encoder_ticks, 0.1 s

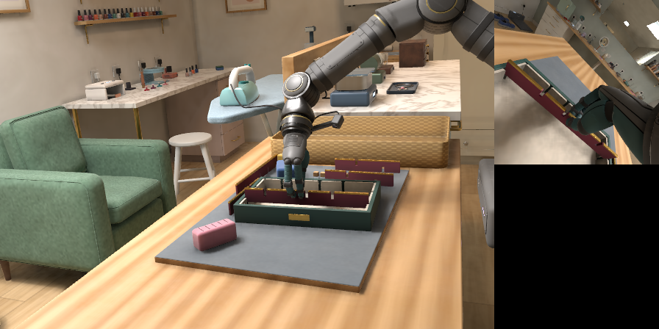R joints 17 45 29 85 27 55 -100, 510 155 65, -4 10 -99, 2 100 9, 0, tips 13 32 104, 18 44 105, 3 45 104. Torso joints 524. Base. Camera 253 1054 409, 36 -89 -29, -93 -35 -8
2241,2564,2381,3013,2360,2673,911,0,13,32,104,18,44,105,3,45,104,524,0,0,2048

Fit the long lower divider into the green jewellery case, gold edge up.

2240,2572,2380,3013,2360,2665,906,0,14,42,101,17,37,103,3,43,103,524,0,0,2048
